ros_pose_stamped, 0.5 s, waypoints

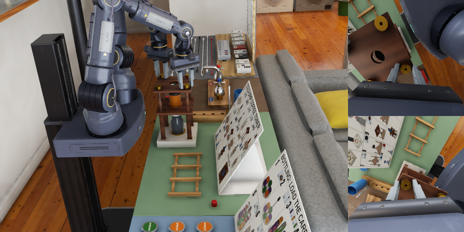R 366 30 286, 0 0 -100, -88 -47 0, 35. L 254 150 286, 0 0 -100, -84 54 0, 35. Base. Camera 474 -1479 933, -10 88 -46, 99 7 -7
right_pose: {position: {x: 0.3661, y: 0.0304, z: 0.2863}, orientation: {x: -0.856, y: 0.517, z: -0.001, w: 0.000}}
right_gripper: {position: 0.0351}
left_pose: {position: {x: 0.2542, y: 0.1500, z: 0.2858}, orientation: {x: 0.481, y: -0.877, z: -0.001, w: 0.001}}
left_gripper: {position: 0.0350}
base: {forward: 0.0000, left: 0.0000, turn_left: 0.000}

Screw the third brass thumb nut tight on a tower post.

right_pose: {position: {x: 0.3658, y: 0.0300, z: 0.2859}, orientation: {x: -0.999, y: -0.041, z: 0.000, w: 0.000}}
left_pose: {position: {x: 0.2545, y: 0.1504, z: 0.2857}, orientation: {x: 0.886, y: -0.464, z: -0.001, w: 0.002}}
base: {forward: 0.0000, left: 0.0002, turn_left: 0.000}
